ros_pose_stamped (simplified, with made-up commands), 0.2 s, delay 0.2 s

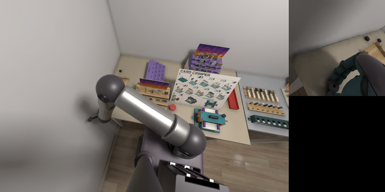R 207 509 18, 0 0 -100, 87 50 0, 19, tips 15 28 124, 24 62 126, 7 61 125, -10 41 58, -22 41 53. Base. Camera 1 169 880, 42 8 -90, 19 -98 0
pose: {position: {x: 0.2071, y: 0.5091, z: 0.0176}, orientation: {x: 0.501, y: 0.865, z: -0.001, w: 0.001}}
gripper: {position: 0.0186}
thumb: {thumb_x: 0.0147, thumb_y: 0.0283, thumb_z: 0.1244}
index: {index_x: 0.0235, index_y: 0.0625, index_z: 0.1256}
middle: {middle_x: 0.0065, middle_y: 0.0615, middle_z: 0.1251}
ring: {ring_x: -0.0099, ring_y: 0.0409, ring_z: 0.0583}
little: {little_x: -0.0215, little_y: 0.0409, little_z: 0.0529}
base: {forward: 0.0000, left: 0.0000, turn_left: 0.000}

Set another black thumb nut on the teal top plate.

pose: {position: {x: 0.2257, y: 0.4839, z: 0.0642}, orientation: {x: 0.519, y: 0.855, z: -0.002, w: 0.001}}
gripper: {position: 0.0040}
thumb: {thumb_x: 0.0157, thumb_y: 0.0354, thumb_z: 0.1231}
index: {index_x: 0.0228, index_y: 0.0580, index_z: 0.1244}
middle: {middle_x: 0.0064, middle_y: 0.0582, middle_z: 0.1239}
ring: {ring_x: -0.0102, ring_y: 0.0421, ring_z: 0.0572}
little: {little_x: -0.0215, little_y: 0.0414, little_z: 0.0518}
